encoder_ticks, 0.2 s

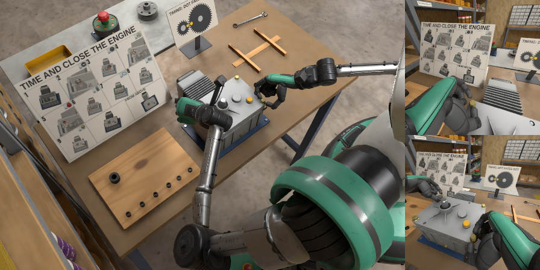R joints 13 58 -46 124 32 -39 71, 389 -93 1005, -2 56 -83, 100 2 -1, 12, tips 18 28 107, 17 66 107, 7 44 74, -10 40 66, -22 39 59. L joints 25 34 -49 107 3 -64 104, 518 87 1008, 33 -48 -81, -82 -58 0, 11, tips 17 -28 106, 17 -66 108, 6 -43 74, -10 -40 66, -21 -39 59. Torso joints 440. Base. Camera 5 471 1926, 39 -32 -87, -63 -78 0
2199,2713,1530,3454,2417,1602,2852,12,18,28,107,17,66,107,7,44,74,-10,40,66,-22,39,59,2328,2438,1495,3266,2078,1319,3231,11,17,-28,106,17,-66,108,6,-43,74,-10,-40,66,-21,-39,59,440,0,0,2048

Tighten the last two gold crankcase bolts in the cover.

2350,2752,1419,3371,2778,1682,2492,10,18,30,107,17,64,107,7,44,74,-10,40,66,-21,39,59,2313,2334,1498,3239,1933,1145,3359,10,17,-30,106,17,-64,108,6,-43,73,-10,-40,66,-21,-39,59,440,0,0,2048
